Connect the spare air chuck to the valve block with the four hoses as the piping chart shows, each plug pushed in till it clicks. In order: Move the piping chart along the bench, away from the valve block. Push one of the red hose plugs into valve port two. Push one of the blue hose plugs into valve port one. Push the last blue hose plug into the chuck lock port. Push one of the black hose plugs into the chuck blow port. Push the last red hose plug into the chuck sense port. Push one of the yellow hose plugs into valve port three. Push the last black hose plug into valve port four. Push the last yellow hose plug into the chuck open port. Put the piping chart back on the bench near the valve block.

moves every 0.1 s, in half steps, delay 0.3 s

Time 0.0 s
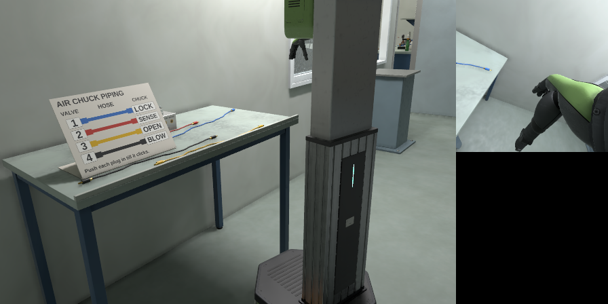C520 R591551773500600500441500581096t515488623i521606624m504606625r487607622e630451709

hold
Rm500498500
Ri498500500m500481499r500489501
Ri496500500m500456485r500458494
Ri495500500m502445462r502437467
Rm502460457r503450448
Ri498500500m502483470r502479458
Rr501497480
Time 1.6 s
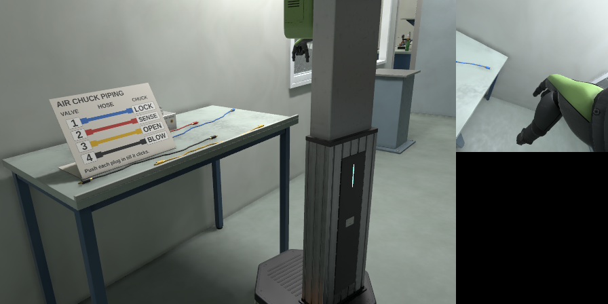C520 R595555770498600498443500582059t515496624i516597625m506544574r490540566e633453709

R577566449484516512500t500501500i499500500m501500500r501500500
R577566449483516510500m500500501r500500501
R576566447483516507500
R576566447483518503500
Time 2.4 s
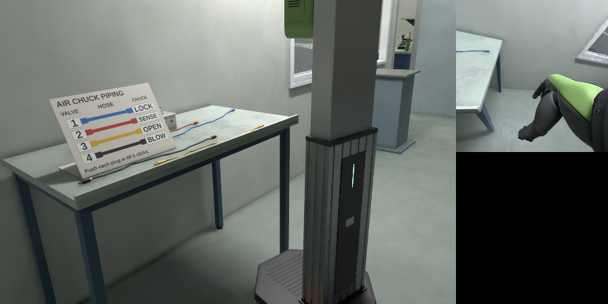C520 R625581748481596479462513592050t515502624i515591625m506544574r490540566e661474697

R536528474498514492500
R516514488
hold
R498500501
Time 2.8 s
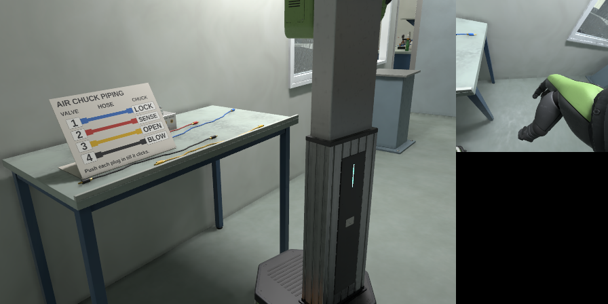C520 R639592739483596477477519596051t515502624i515591625m506544574r490540566e667480691

hold
B501500503
B503500509
B507500519
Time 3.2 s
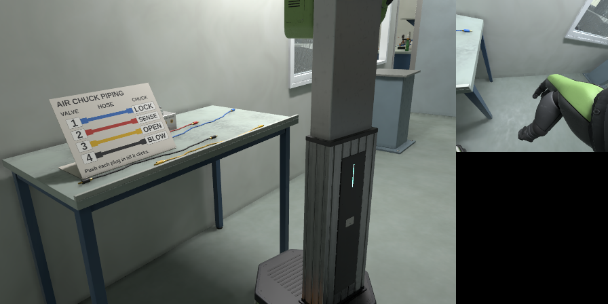C520 R640593738483596477479519596051t515502624i515591625m506544574r490540566e667481691

B511500529
R493500504 B514500539
B517501548
B520501556
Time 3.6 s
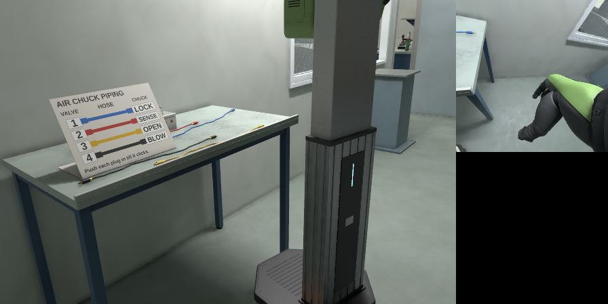C520 R634593741484596477476519595051t515502624i515591625m506544574r490540566e664481694

B523501563
B525502569
R496500499 B527502576
B529502579
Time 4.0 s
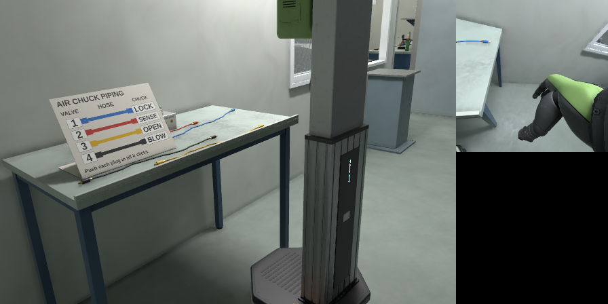C520 R607593753487596474462519591051t515502624i515591625m506544574r490540566e646480709

B530502581
B531503585
B531503587
B531503585
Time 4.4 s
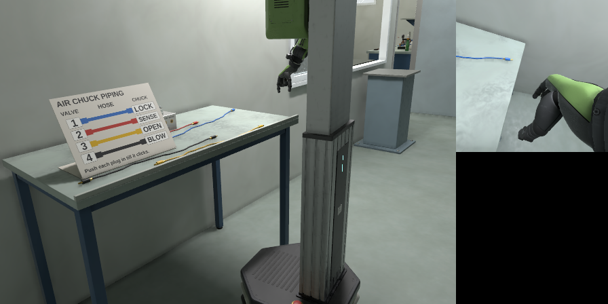C520 R564593763493596472444519580051t515502624i515591625m506544574r490540566e613480728

B531503583
B530503581
B529502578
B527502573
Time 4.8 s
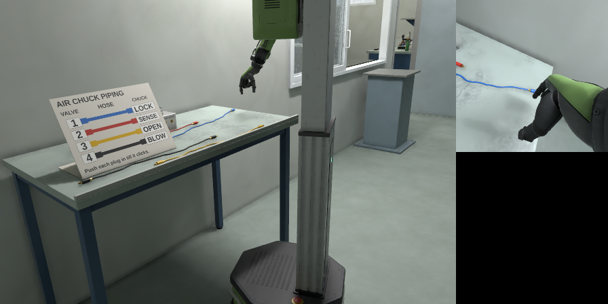C520 R514593763500596471426520564051t515502624i515591625m506544574r490540566e570480741

B525502569
B522502563
B520502555
B517501546
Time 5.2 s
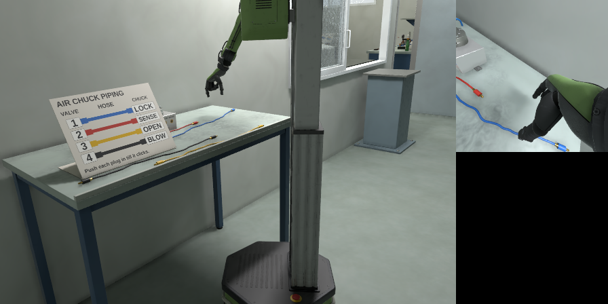C520 R470593753507596472413520546051t515502624i515591625m506544574r490540566e529480743

R504500502 B514501538
B511501529
B507501521
B503501510
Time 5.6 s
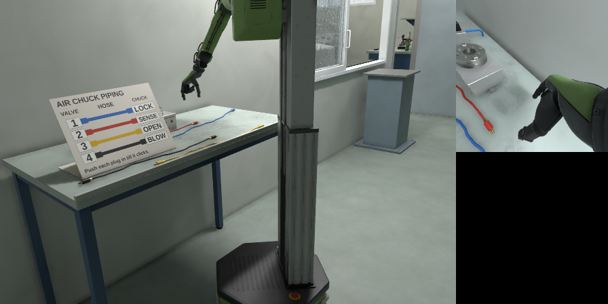C520 R442593740511596474407520532051t515502624i515591625m506544574r490540566e499480739

R503500502
hold
hold
hold
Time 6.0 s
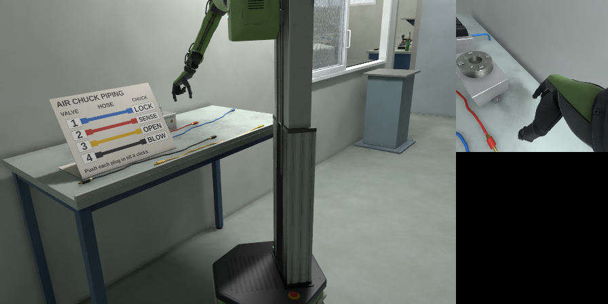C520 R433593735512596474406520528051t515502624i515591625m506544574r490540566e489480736

hold
B500500500 E497500
E484499
E462497
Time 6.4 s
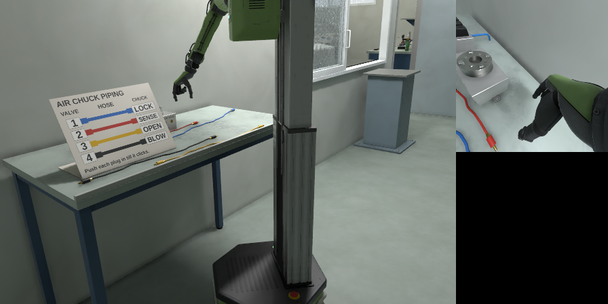C520 R434593735512596474406519528051t515502624i515591625m506544574r490540566e489481736

E433495
E403492
E376490
E354488
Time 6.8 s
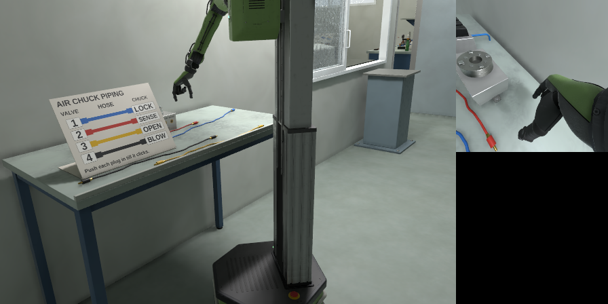C520 R434593735512596474406519528051t515502624i515591625m506544574r490540566e489481736

E337487
E327487
E324487
E328487
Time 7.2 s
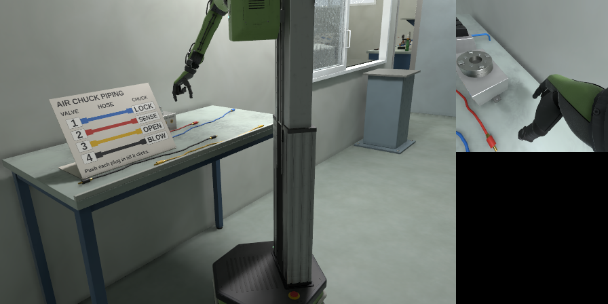C520 R434593735512596474406519528051t515502624i515591625m506544574r490540566e489481736

E339488
E356489
E379491
E407492
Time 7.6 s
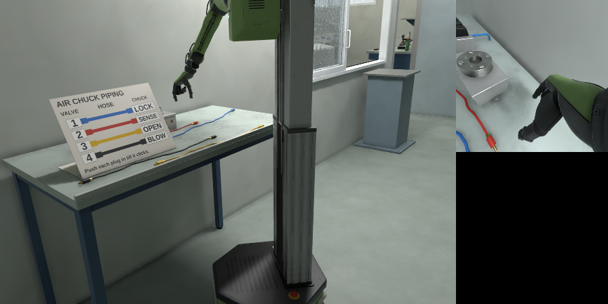C520 R434593735512596474406519528051t515502624i515591625m506544574r490540566e489481736

E438495
hold
hold
hold
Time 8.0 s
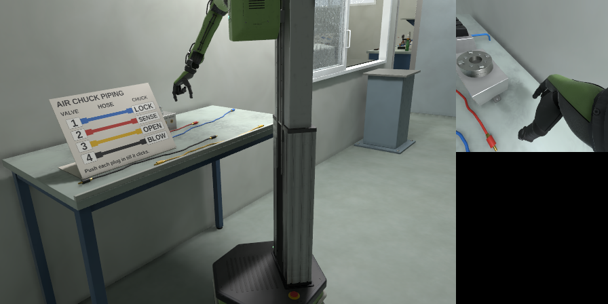C520 R434593735512596474406519528051t515502624i515591625m506544574r490540566e489481736

hold
hold
hold
hold
R516502512492502500500
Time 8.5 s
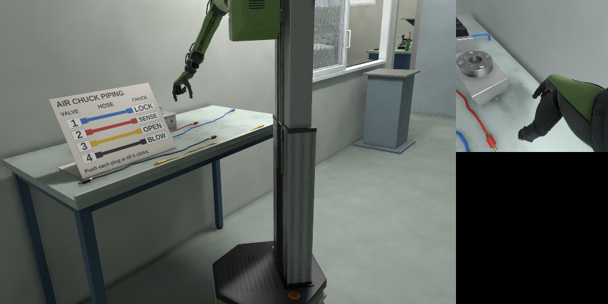C520 R434593735512596474406519528051t515502624i515591625m506544574r490540566e489481736

R535506526482504500500
R560510543474508499500
R581510554472514498500
R591510560474518499500
R593510561478520499500
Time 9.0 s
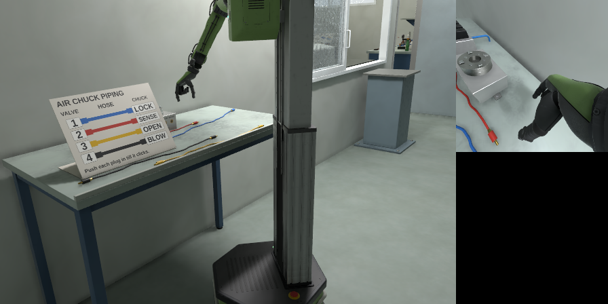C520 R438594738512593466406522528051t515502624i515591625m506544574r490540566e493483737

R593510561484522501500
R591510560487524501500
R591510560489526504500
R593512561491528506500
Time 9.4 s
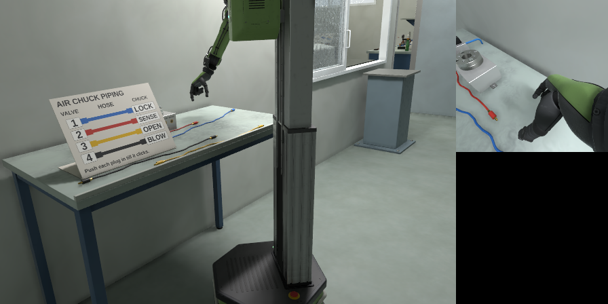C520 R454595749508587450410527534051t515502624i515591625m506544574r490540566e506490738

R593512561492530507500
R594510559496530507500
R592510558500532508500
R590512556503534507500
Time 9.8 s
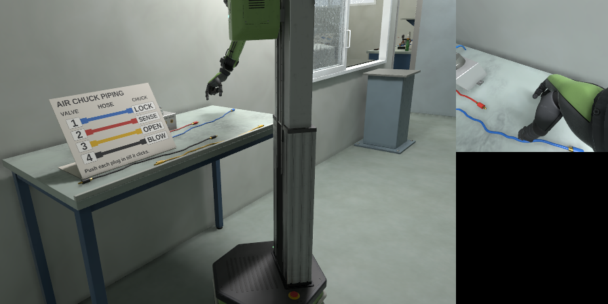C520 R475598763493582443418528550051t515502624i515591625m506544574r490540566e520498736

R585518551507536506500
R574524544509534504500
R547532528512526501500
R520536512510516500500
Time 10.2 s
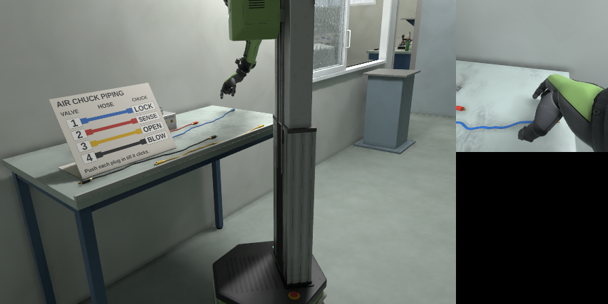C520 R493600775476581446430524568051t515502624i515591625m506544574r490540566e529509731

R503526503506508499500
hold
R500502502
hold
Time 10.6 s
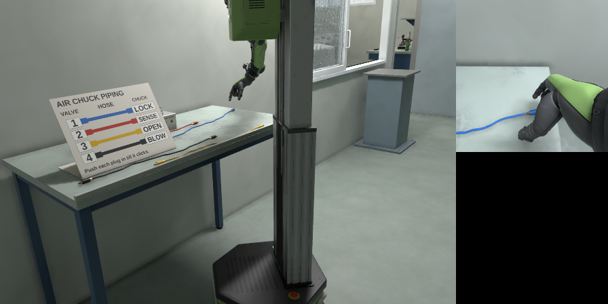C520 R501606780466584457442518580051t515502624i515591625m506544574r490540566e531518726

hold
hold
hold
R498502500503500497500
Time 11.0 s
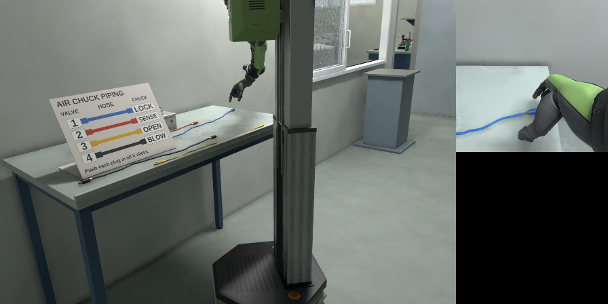C520 R501607780467584457443518580051t515502624i515591625m506544574r490540566e531520726

hold
hold
R500500498500500498500
hold
hold
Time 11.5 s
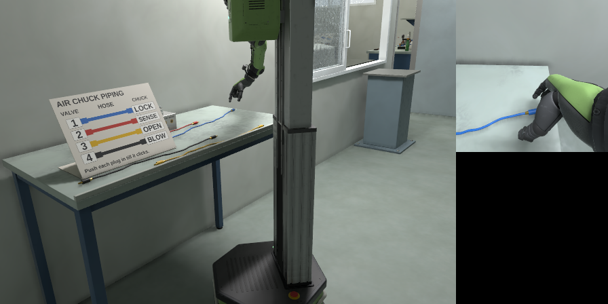C520 R501608780468585458443518580051t515502624i515591625m506544574r490540566e531519726

R500500500
R500510500e498510498
R500526500e500526498
R500540500e500542500
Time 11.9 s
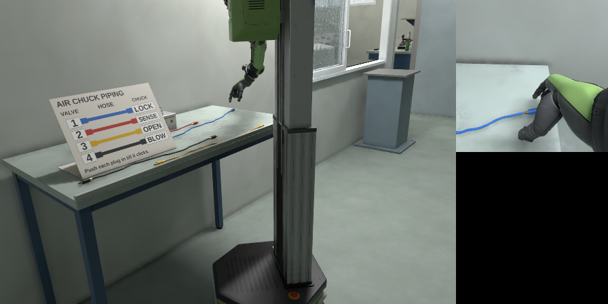C520 R501608780469585458443519580051t515502624i515591625m506544574r490540566e531518726

R500546500e500548500
R500540502e500542500
R500524500e500526500
hold
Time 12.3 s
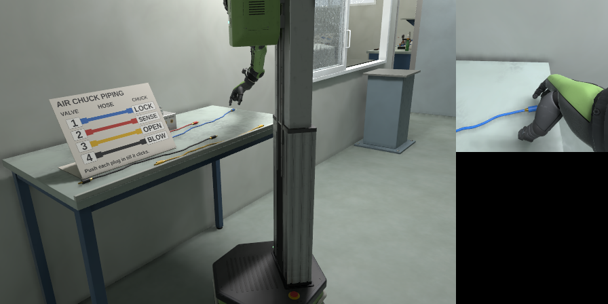C520 R501614780469585458443518580051t515502624i515591625m506544574r490540566e531523726

hold
hold
hold
hold
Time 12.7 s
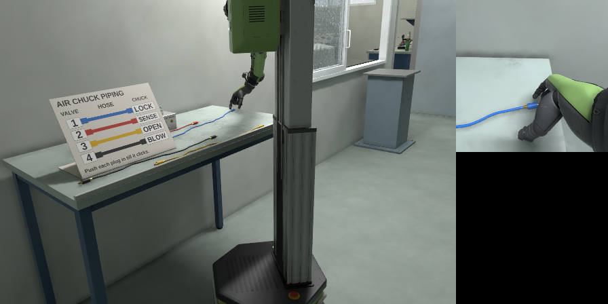C520 R501618781469585458443518580051t515502624i515591625m506544574r490540566e531529726

R503504497504494499500
R506508493509488498500
R511508488509482496500
R516504483507478495500
R525502479505476495500
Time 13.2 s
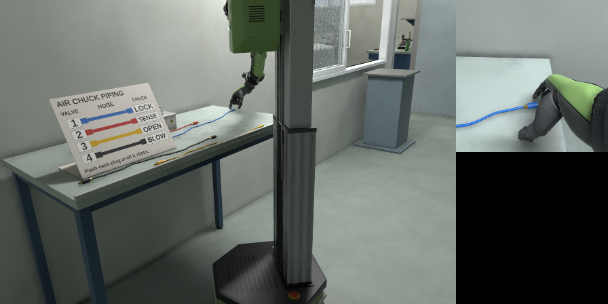C520 R501618780469586458442518579051t515502624i515591625m506544574r490540566e531529726

R530500474505474497500
R535500471503474497500
R535498469503474497500
R535498469501476496500
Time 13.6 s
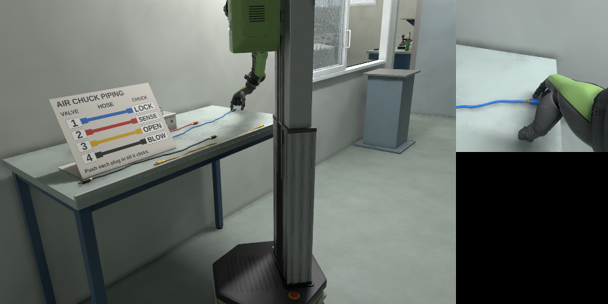C520 R505620777478589460431515571051t515502624i515591625m506544574r490540566e533528726

R533498470500478498500
R531498472498482498500
R526496473498484498500
R519484479494486499500
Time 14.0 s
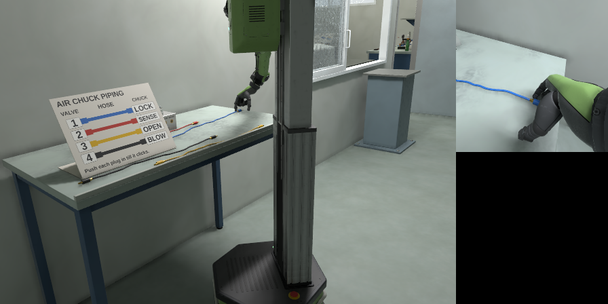C520 R513620771488590458420516558051t515502624i515591625m506544574r490540566e537526726

R511468488492486500500
R504450493488482499500
R501444494486480499500
R501460494490486498500
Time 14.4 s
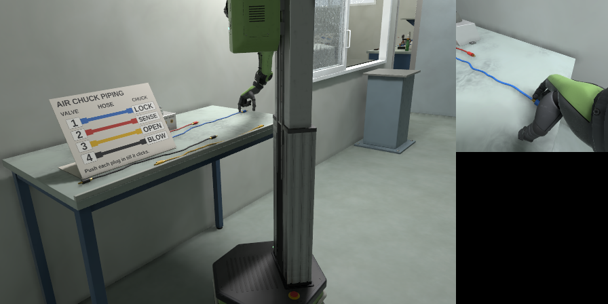C520 R518619766494589456414518548051t515502624i515591625m506544574r490540566e539524726

R501484496496494499500
hold
hold
hold
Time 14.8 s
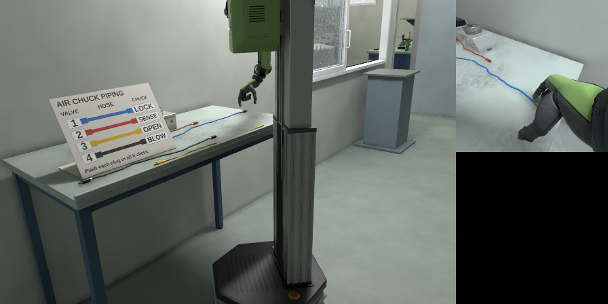C520 R519609765500586449409521535051t515502624i515591625m506544574r490540566e538518729

Rt500499500i501503500m500500504
Rt500494500i504507500m499505522
Rt500490499i506509500m499522541
Rt500488499i506510499m500554543
Ri505507499m501552527
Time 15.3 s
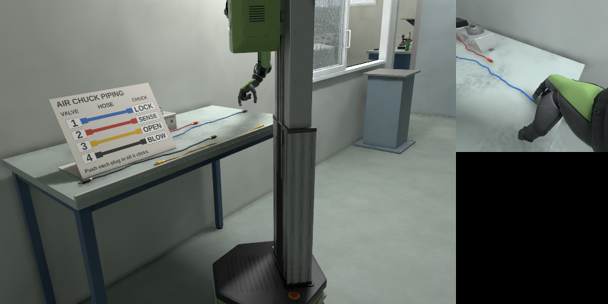C520 R519609765500585448409521535051t515502624i515592625m506543575r490540566e538518729

Ri503504499m501539508
Rm501517500
Ri501501500
hold
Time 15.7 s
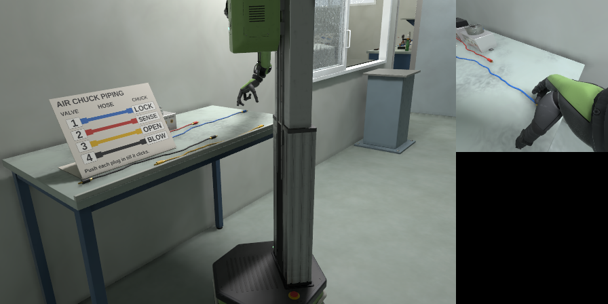C520 R519609765500585448409521535093t515489623i522604625m505590625r490540566e538518729

hold
hold
R479504485496498501500t500509501i500496501m500496500
R455510470491496504500t500516501i500488501m500488500
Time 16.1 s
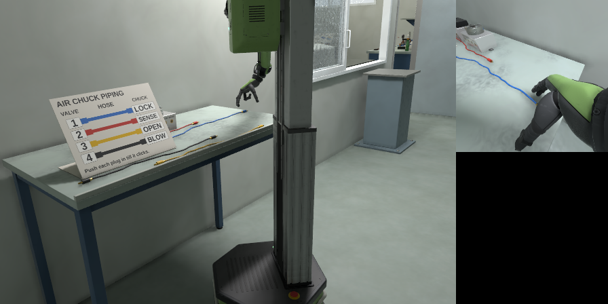C520 R519609765500585448409521535096t515488623i524606624m506606625r490540566e538518729

R432516453487496503500t500515501i500487501m500488500
R420520442487496503500t500512500i500488500m500488500
R413520439489496504500i500489500m500488500
R411520436491498504500t500506500i500499500m500498500
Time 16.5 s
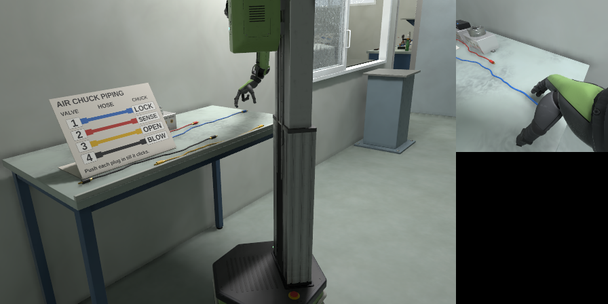C520 R515610762500584446408521533089t515497624i524600626m506601625r490540566e537517730

R414520435493500505500t501521498i499493500m500493499r500500498
R416518431495500505500t500502500i500500499m500499500r501500500
R429514421493498503500t501515498i500490499m500489498r500500499
R443508412489496502500t499491501i500499500m500498500r500500501
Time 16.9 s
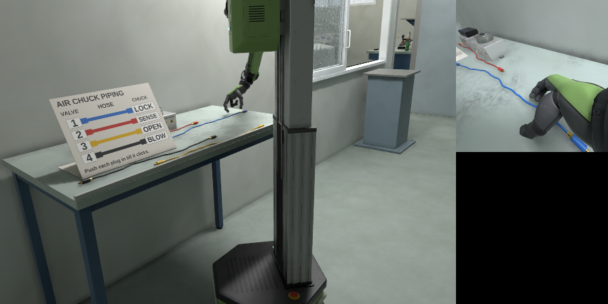C520 R498614749500579438407522529063t515509624i524586626m506587625r490540566e533516731

R462500402485494501500
R477494397484494501500
R486492395484494501500t500496500
R488490393485494501500
